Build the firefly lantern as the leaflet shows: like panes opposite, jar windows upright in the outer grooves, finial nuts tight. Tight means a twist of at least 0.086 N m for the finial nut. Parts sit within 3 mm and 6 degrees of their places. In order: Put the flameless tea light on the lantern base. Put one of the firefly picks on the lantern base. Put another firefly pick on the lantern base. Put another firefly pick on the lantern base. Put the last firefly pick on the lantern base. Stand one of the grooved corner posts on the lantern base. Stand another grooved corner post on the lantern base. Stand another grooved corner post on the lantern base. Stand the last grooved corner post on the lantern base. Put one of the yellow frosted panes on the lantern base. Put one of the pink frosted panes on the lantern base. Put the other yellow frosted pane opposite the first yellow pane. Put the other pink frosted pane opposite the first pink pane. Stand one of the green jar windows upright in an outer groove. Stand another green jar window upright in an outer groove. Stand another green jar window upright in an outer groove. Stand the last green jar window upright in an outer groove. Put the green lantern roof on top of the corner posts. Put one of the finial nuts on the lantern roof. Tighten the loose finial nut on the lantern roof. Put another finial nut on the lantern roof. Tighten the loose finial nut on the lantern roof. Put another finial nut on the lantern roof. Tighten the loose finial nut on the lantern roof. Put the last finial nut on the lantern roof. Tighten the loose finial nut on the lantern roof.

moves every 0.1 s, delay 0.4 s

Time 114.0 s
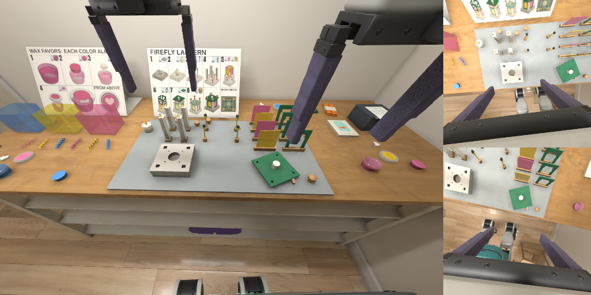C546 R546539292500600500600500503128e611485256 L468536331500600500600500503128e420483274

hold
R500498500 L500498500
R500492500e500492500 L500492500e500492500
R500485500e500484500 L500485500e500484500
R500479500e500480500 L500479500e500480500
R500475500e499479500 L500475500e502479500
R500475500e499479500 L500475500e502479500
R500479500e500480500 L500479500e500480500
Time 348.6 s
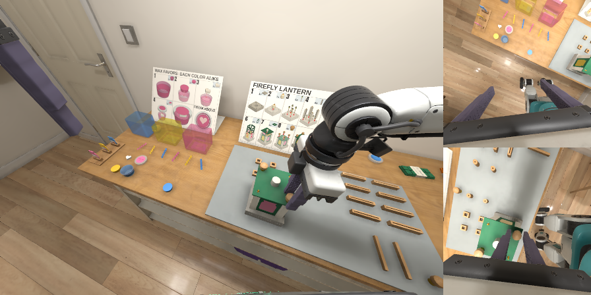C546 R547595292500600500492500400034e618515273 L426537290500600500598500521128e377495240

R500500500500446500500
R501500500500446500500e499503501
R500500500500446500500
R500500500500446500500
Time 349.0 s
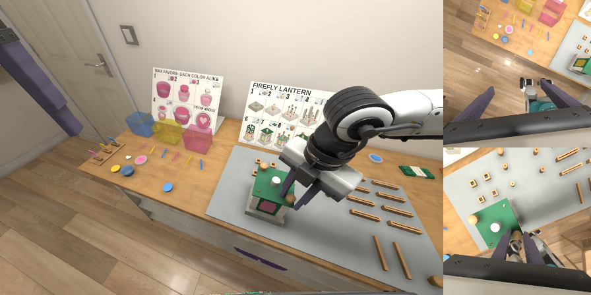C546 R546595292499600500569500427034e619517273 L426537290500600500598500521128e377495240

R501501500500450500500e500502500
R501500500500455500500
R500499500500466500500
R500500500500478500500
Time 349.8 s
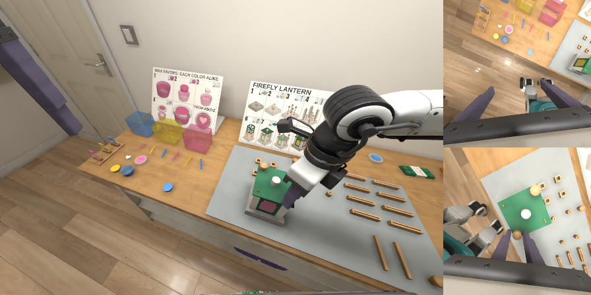C546 R547595292500600499577501564034e619519273 L426536290500600500598500521128e377495240

hold
R500500500500500500482
hold
hold
hold
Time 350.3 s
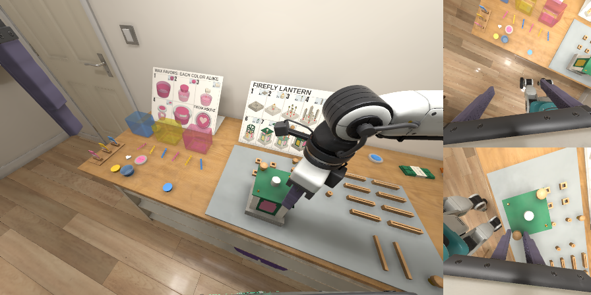C546 R547595292500600499570501571034e619520273 L426536290500600500598500521128e377495240

R500500500500501500500
R500500500500511500500
R500500500500524500500
R499500500500538500500e499496500
R499500500500548500500
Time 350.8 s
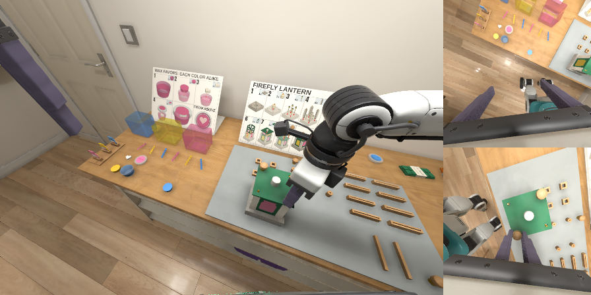C546 R547595292500600499570501571024e619520273 L426536290500600500598500521128e377495240

R500500500500553500500e499495499
R500500500500554500500
R500500500500554500500
R500500500500554499500e499496500
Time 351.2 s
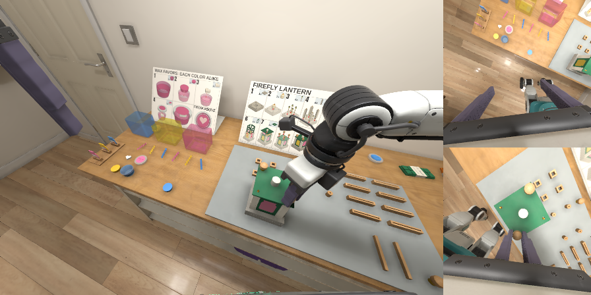C546 R547595292500600499591500542024e619519273 L426536290500600500598500521128e377495240

R500500500500554499500
R500500500500554499500e498494500
R500500500500554500500
R500500500500553500500
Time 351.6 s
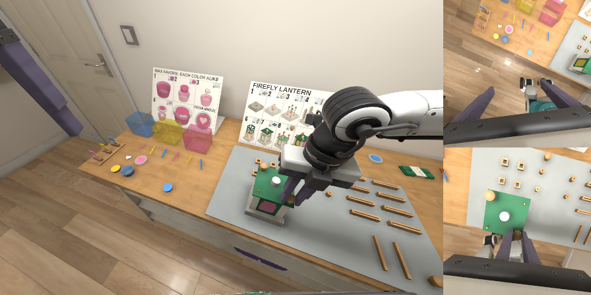C546 R547596292500600499593500462024e619518273 L426537290500600500598500521128e377495240

R500500500500553499500e499494500
R500500500500554499500
R501500500500554499500
R501500500500554500500e499494498
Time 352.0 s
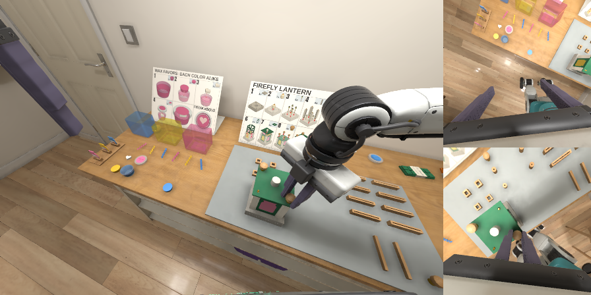C546 R546595292500600499535499406024e618516273 L426537290500600500598500521128e377495240

R501500500500554500500
R500500500500554499500
R500500500500554499500e499495500
R500500500500554500500
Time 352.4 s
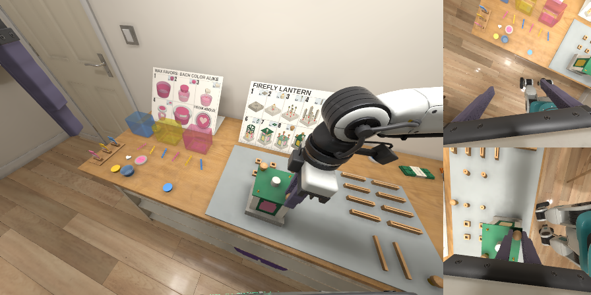C546 R546595292500600500455500411024e618514273 L426537290500600500598500521128e377495240

R500500500500554500500e498494499
R500500500500554500500
R500500500500554500500
R500500499500553500500e498494499
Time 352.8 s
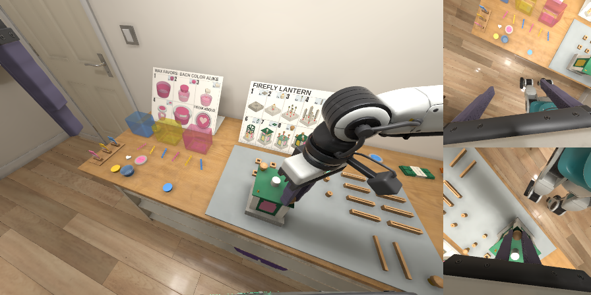C546 R547595292500600500403500474024e617512272 L426537290500600500598500521128e377495240

R500500499499550500500
R500500500499545500500
R500500500500534500500
R500500500500522500500e498495499
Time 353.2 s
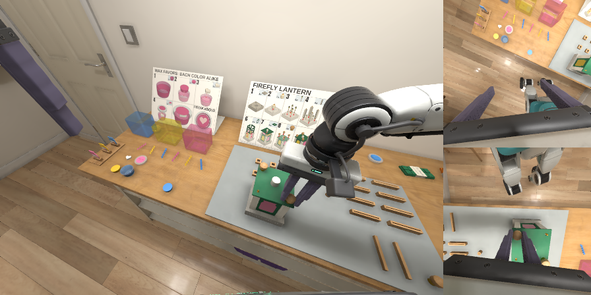C546 R547595292500600500416500554024e617510272 L426537290500600500598500521128e377495240

R500500500500511500500
hold
hold
R500500500500500500510
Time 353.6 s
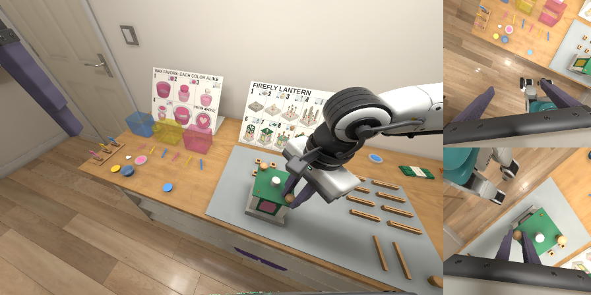C546 R547596292500600500467500594024e616508271 L426537290500600500598500521128e377495240

hold
hold
hold
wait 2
R500500500500499500500
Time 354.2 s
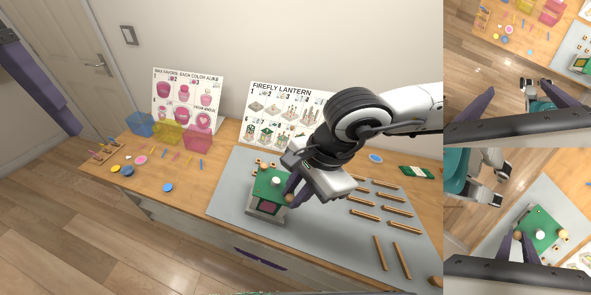C546 R547596292499600500477500597024e616507271 L426537290500600500598500521128e377495240

R500500500500489500500
R500500500500476500500
R500500500500463500500
R500500500500452500500e501504501
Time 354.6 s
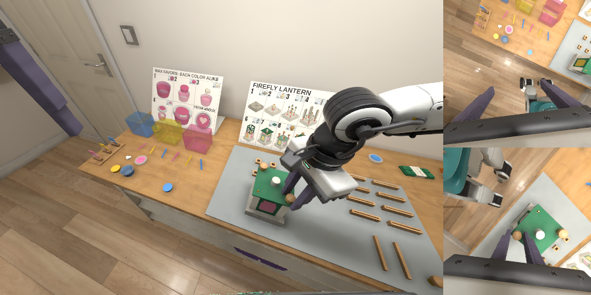C546 R547596292500600500477500597034e616507271 L426537290500600500598500521128e377495240

R500500501500447500500
R500500500500446500500
R500500500500447500500e501504501
R500500500500447500500
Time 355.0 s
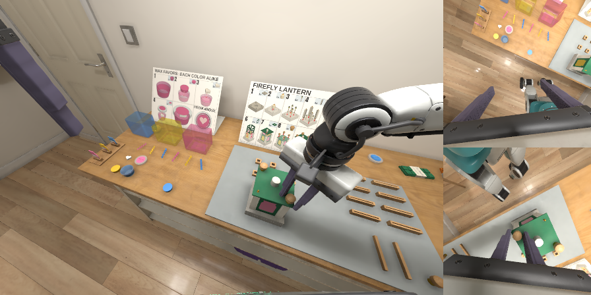C546 R547596292500600499437500578034e617509272 L426537290500600500598500521128e377495240

R499500500500446501500
R500500500500446501500e502503499
R500501500500446500500
R499500500500446500500
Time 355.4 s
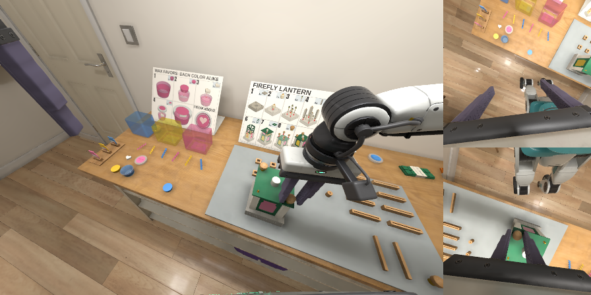C546 R547595292500600499400500507034e617511272 L426537290500600500598500521128e377495240

R500500500500447500500
R500500500500447501500e503504499
R500500499500446501500
R500500499500446500500
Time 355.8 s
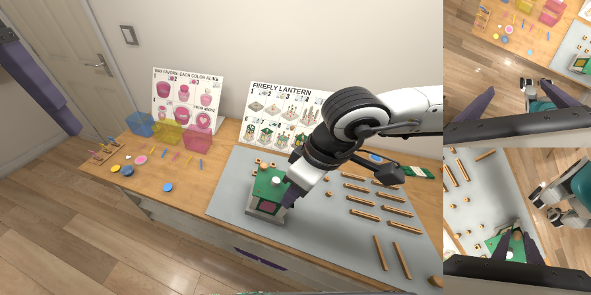C546 R546596292500600499428500430034e617512273 L426537290500600500598500521128e377495240

R500500500500446500500e500503501
R500500500500446500500
R500500500500447500500
R501500500500447500500e501503500
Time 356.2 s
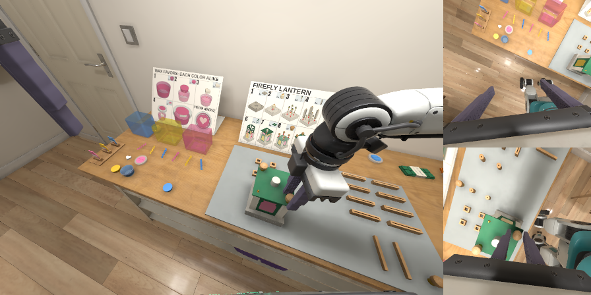C546 R546596292500600500503500400034e618515273 L426537290500600500598500521128e377495240

R501500500500446500500
R500500499500446500500
R500500500500446500500e499502501
R500500500500447500500
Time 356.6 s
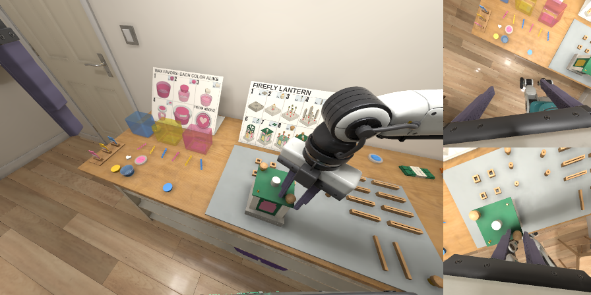C546 R546596292500600500575500434034e618517273 L426537290500600500598500521128e377495240

R500500500500451500500
R501501500500455500500e501502500
R500500501500466500500
R500500500500478500500
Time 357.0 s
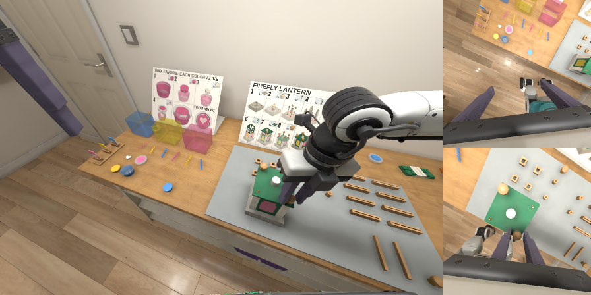C546 R547595292500600500599500511034e619518273 L426537290500600500598500521128e377495240

R500500500500489500500
hold
R500500500500500500500
hold
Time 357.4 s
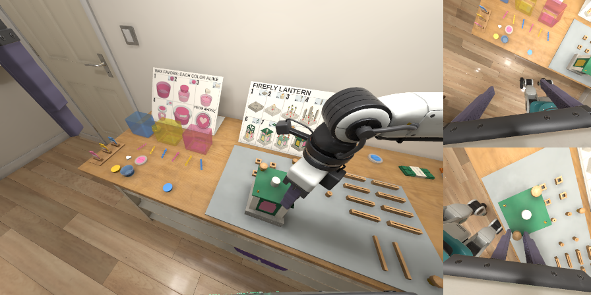C546 R547596292500600500576500565034e619520273 L426537290500600500598500521128e377495240

R500500500500500500482
hold
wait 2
R500500500500501500500
R500500500500511500500
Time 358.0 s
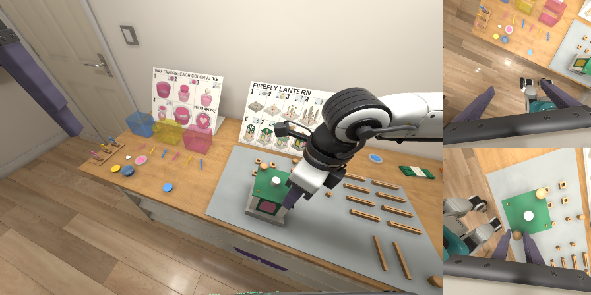C546 R547596292500600500571500570033e619520273 L426537290500600500598500521128e377495240

R500500499500524500500
R500500499500538500500e499496499
R500500500500548500500
R500500500500552500500
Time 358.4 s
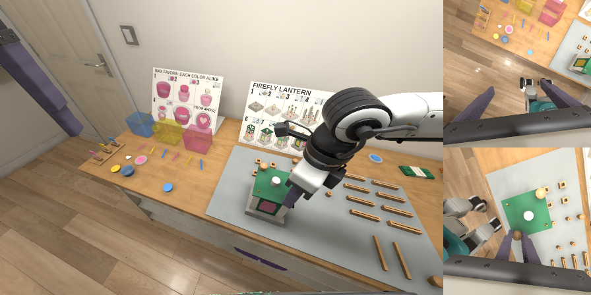C546 R547596292500600500574500568024e619520273 L426537290500600500598500521128e377495240

R500500500500554500500e498496500
R499500500500554500500
R499500500500554500500
R500500500500554500500e499495499
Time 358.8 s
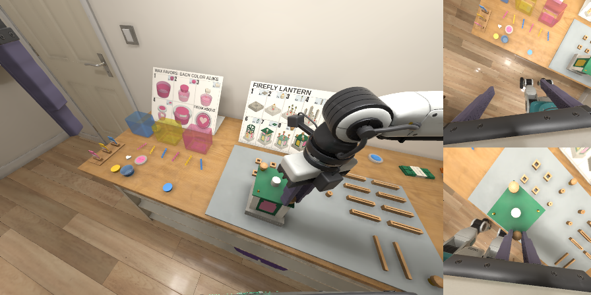C546 R547595292500600500599500512024e619519273 L426537290500600500598500521128e377495240

R500500500500554500500
R500500500500554500500
R500500500500554500500e499495499
R500500500500554500500
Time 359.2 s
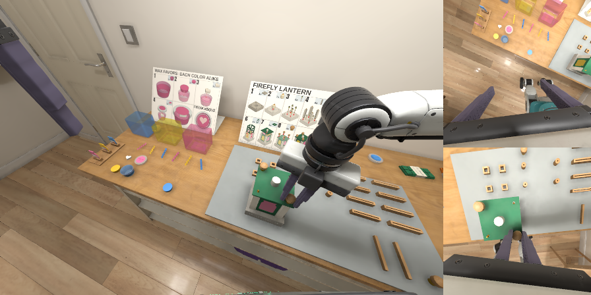C546 R546596292500600500576500435024e618517273 L426536290500600500598500521128e377495240

R500500500500554500500
R500500500500553500500e499495499
R500500500500553500500
R500500500500554500500
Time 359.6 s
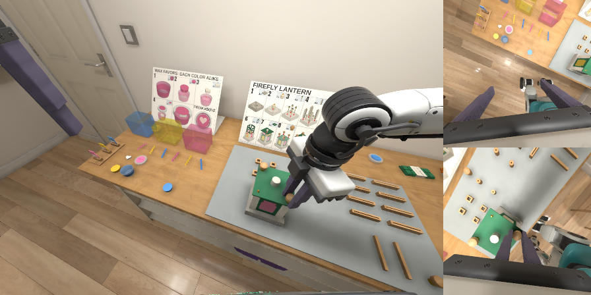C546 R546596292500600500503500400024e618515273 L426536290500600500598500521128e377495240

R500500500499554500500e497495500
R500500500499554500500
R500500500500554499500
R501500500500554499500e499494499
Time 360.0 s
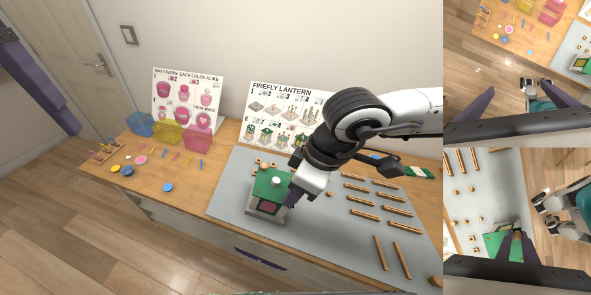C546 R547596292500600500428500430024e618514272 L426537290500600500598500521128e377495240

R501501500500554500500
R501501500500554500500e497494499
R500501500499553499500
R500501500499550499500
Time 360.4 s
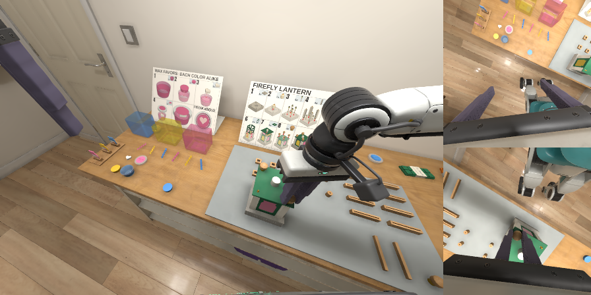C546 R547596292500600500400500506024e617512272 L426537290500600500598500521128e377495240

R500500500500545500500
R500500500500535500500e498495499
R500500500500523500500
R500500500500512500500
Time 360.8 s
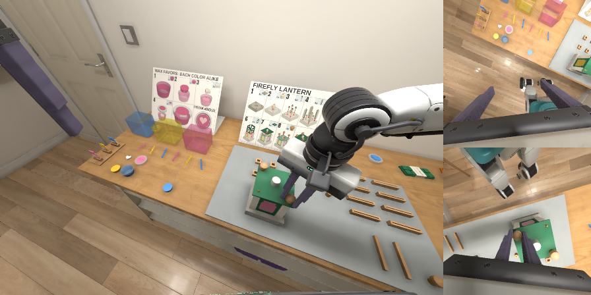C546 R547596292500600499436500577024e617509272 L426537290500600500598500521128e377495240

hold
hold
R500500500500501500518
hold
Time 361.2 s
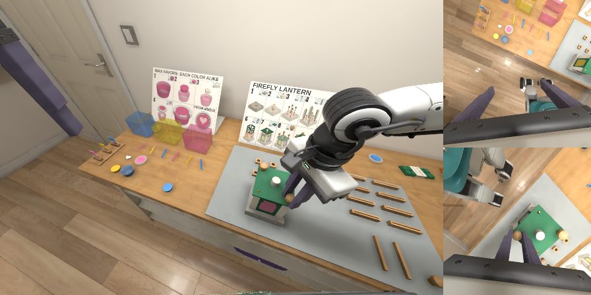C546 R547596292500600500476500597024e616508271 L426537290500600500598500521128e377495240

hold
hold
hold
hold
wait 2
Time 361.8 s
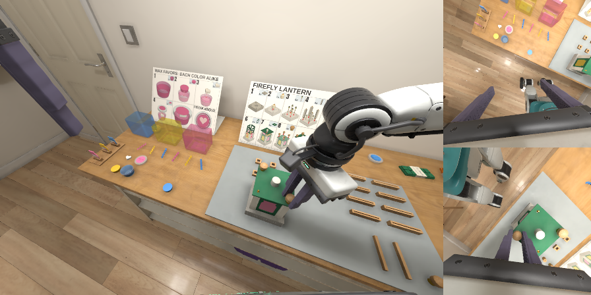C546 R547596292500600500478500598034e616508271 L426537290500600500598500521128e377495240

R500485500
R502472504500498500500
R513480521500491500500
R525497540500481499500
R531510548499470499500e505513502
R531518549500462500500e502514505
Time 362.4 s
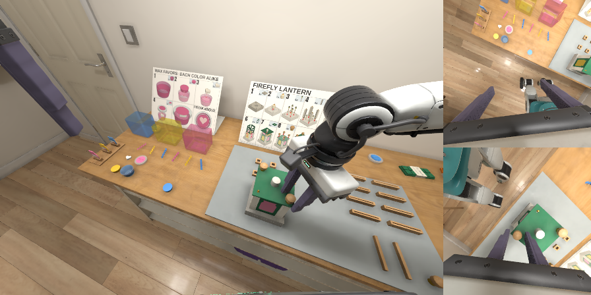C546 R547593292499600500479500598042e616507270 L426537290500600500598500521128e377495240

R529521547501457500500
R529521546501455500500
R529521547501455500500
R529522547501455500500
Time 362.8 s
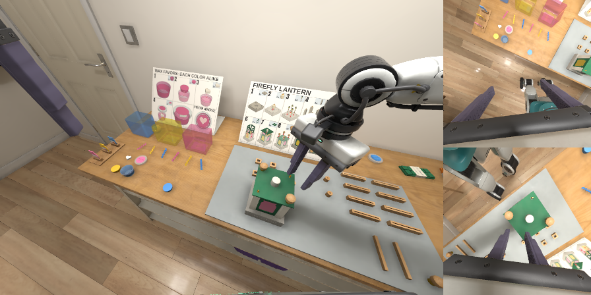C546 R556590307500600499452501588042e619510269 L426537290500600500598500521128e377495240

R529524547502458500500
R528527546502463500500e486514518
R524532541502473499500
R519534533502484499500
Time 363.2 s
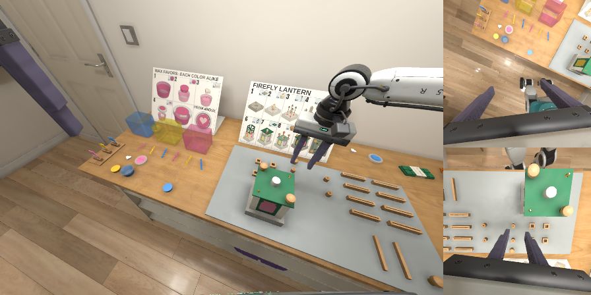C546 R569599327500600498408500539042e618517273 L426537290500600500598500521128e377495240

R512531520501492500500
R506525510
R502514504
R500505502
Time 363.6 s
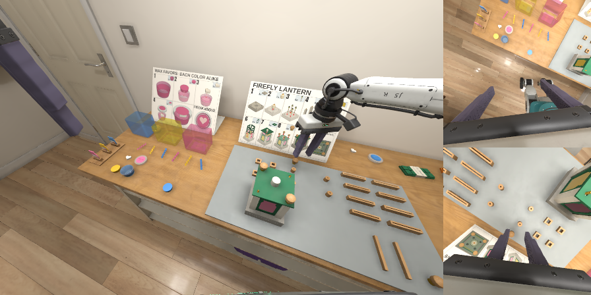C546 R581611347500600499401500486042e612524282 L426537290500600500598500521128e377495240

hold
R499500500
hold
hold
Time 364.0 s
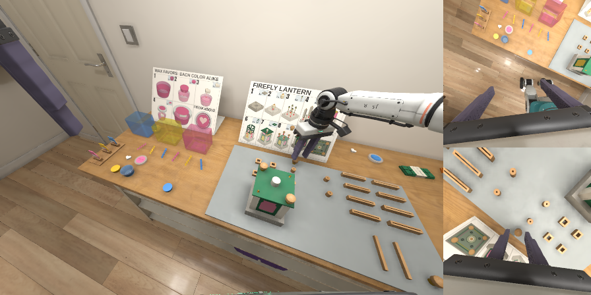C546 R585621352500600499402500479042e609530285 L426537290500600500598500521128e377495240

hold
R498509501
R497518501
R498520501
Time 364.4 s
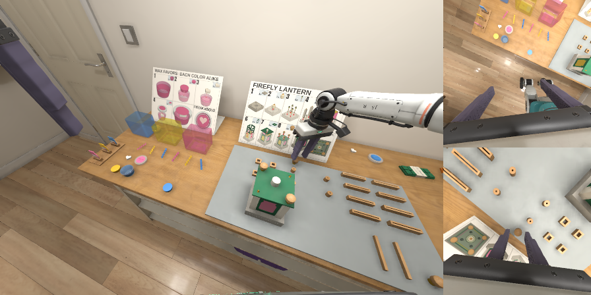C546 R585622352500600500402500479042e609530285 L426537290500600500598500521128e377495240

R500516500
R500508500501500500500
R500502500
R500500500
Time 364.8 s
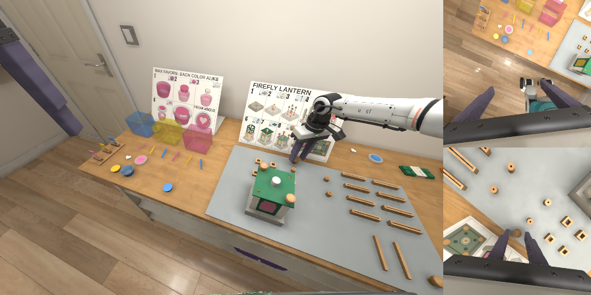C546 R584627352500600499402500479042e608532286 L426537290500600500598500521128e377495240

hold
R500500500500500500474
hold
hold
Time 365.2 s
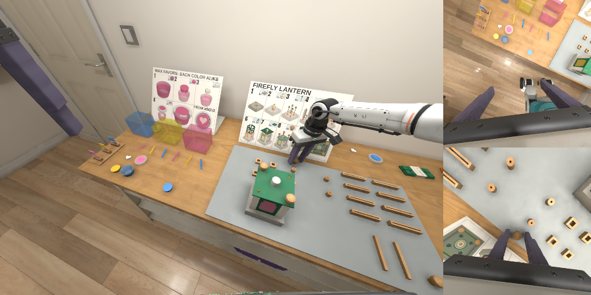C546 R584630353500600500402500479042e607534287 L426537290500600500598500521128e377495240

hold
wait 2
R500498500
R497488496500499500500
R494477491500496500490
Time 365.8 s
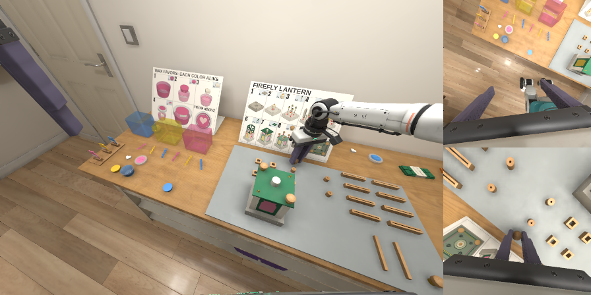C546 R584630353500600500402500479024e607534287 L426537290500600500598500521128e377495240

R488470482500483500500
R482468475499470500500
R481470473499463500500e510482489
R483474476499460500500
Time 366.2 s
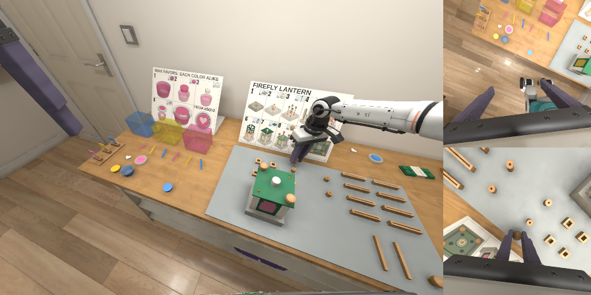C546 R583626351500600501403500477024e608533286 L426537290500600500598500521128e377495240

R485477478499459500500
R486478479499459500500
R486479480499460500500
R485480480499460500500
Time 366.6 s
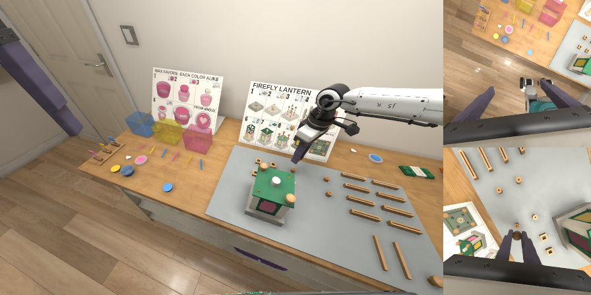C546 R576613341500600501423501436024e614525280 L426537290500600500598500521128e377495240

R485480480499460500500e502491495
R486479479499460500500e501489495
R485478478499460500500
R483478477499461500500
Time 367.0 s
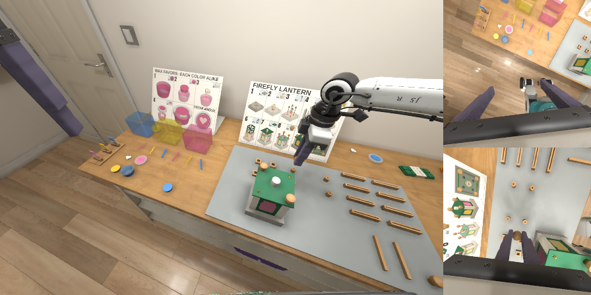C546 R569603332500600501476501403024e617522276 L426537290500600500598500521128e377495240

R482480476499464500500
R483484476499470500500
R488495482499483500500
R493506491
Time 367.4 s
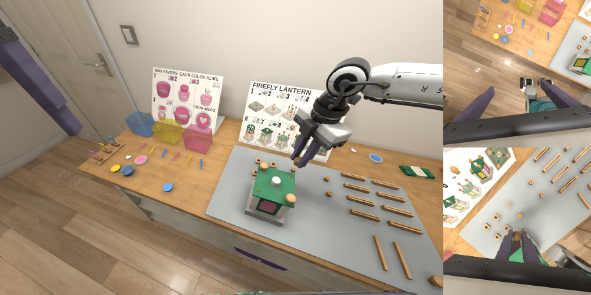C546 R562593322500600501537501407024e618518273 L426536290500600500598500521128e377495240

R497508496
hold
hold
hold
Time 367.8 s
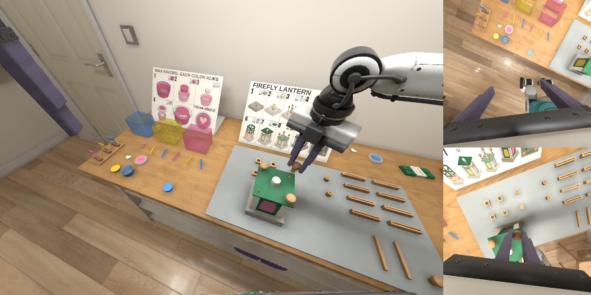C546 R556589314500600500568500426024e619516273 L426536290500600500598500521128e377495240

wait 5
R500501500
R499503499
R498504498
R497504497
R497504497
